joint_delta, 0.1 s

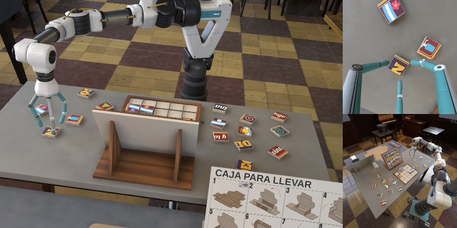R joints 61 87 -52 58 -94 92 85, 429 -732 36, 0 1 -100, 41 91 1, 72, tips 0 -42 200, 37 21 200, -37 21 200. Torso joints 283. Base. Camera 1759 -685 936, -80 26 -54, 27 96 6

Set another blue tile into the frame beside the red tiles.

R498499499495497494496500t500501500i500500500m500500500 B500500500
